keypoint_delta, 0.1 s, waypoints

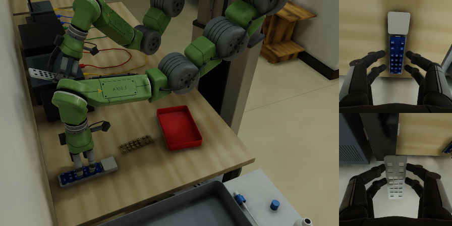R -340 592 830, -46 85 -27, 50 -1 -87, 39, tips 19 -26 145, 18 28 146, -18 28 146, -18 -27 145. L -226 725 578, -3 100 -2, 45 0 -89, 43, tips 19 30 146, 18 -30 146, -18 -29 146, -18 29 146. Base. Camera 1555, 3 66 75, 100 -4 0

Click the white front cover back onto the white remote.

R526517408539519508524519531t500536482i501448467m501448468r501550471 L590502574461493476457494474t500500500i500501500m500500500r500500500 B500500500
